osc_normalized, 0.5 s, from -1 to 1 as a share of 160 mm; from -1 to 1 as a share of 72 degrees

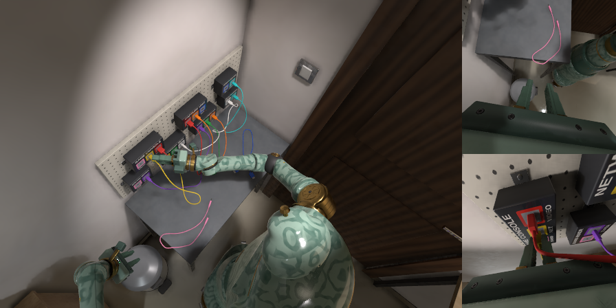R 620 -68 1129, 85 53 0, 0 0 -100, 12. L 465 245 994, -9 -49 -87, -98 18 0, 26. Base. Camera 198 195 2103, 19 -42 -89, -80 -58 11

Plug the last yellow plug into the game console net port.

[-0.061, -0.006, -0.002, 0.001, 0.003, -0.001, 0.59, 0.002, 0.001, -0.001, 0.000, 0.000, 0.000, 0.53, 0.003, 0.001, 0.001]
